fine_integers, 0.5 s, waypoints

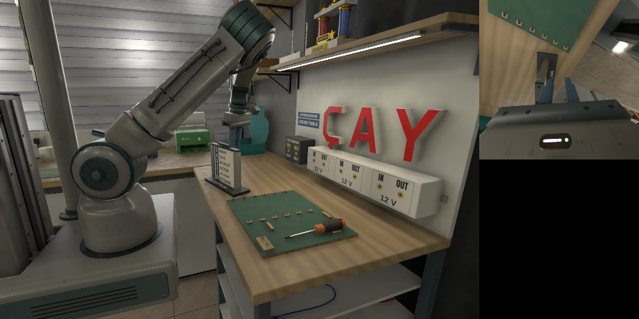R 406 351 1116, -8 13 -99, -83 -56 0, 22. Base. Camera 193 -513 1285, 25 93 -25, 96 -27 -2
40610,35113,111644,-27047,14328,2071,2225,0,0,0

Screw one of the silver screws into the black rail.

40413,19195,105914,-29681,9538,1168,2225,18,0,-1
